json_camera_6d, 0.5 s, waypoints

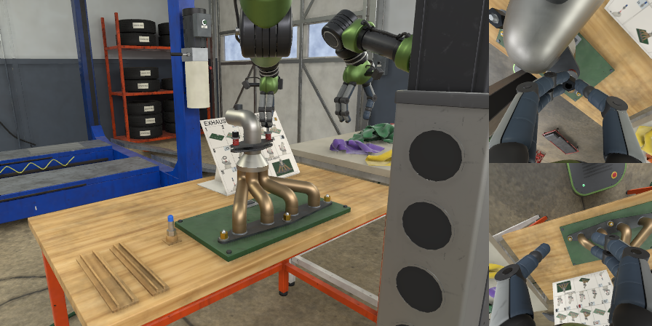R 311 -133 1013, 1 97 25, -88 13 -45, 62, tips 0 -40 145, 12 39 146, -12 39 147. L 73 -130 1141, -3 99 16, 27 -15 95, 9, tips 0 13 144, 12 -10 146, -12 -15 146. Base. Camera 453, -1 -97 -25
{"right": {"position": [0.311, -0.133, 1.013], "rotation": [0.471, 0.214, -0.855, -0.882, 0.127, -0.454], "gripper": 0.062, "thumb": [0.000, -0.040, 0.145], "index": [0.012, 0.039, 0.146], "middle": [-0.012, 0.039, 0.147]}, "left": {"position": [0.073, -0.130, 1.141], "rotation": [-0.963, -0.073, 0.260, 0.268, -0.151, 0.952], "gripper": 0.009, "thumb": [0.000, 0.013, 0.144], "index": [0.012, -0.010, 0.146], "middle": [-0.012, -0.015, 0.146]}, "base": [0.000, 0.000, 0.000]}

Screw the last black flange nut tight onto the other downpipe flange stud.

{"right": {"position": [0.311, -0.133, 1.013], "rotation": [0.471, 0.213, -0.856, -0.882, 0.127, -0.454], "gripper": 0.062, "thumb": [0.000, -0.040, 0.145], "index": [0.012, 0.039, 0.147], "middle": [-0.012, 0.039, 0.147]}, "left": {"position": [0.075, -0.118, 1.143], "rotation": [-0.803, -0.159, 0.574, 0.592, -0.100, 0.800], "gripper": 0.000, "thumb": [0.000, 0.001, 0.139], "index": [0.012, -0.001, 0.142], "middle": [-0.012, -0.002, 0.141]}, "base": [0.000, 0.000, 0.000]}
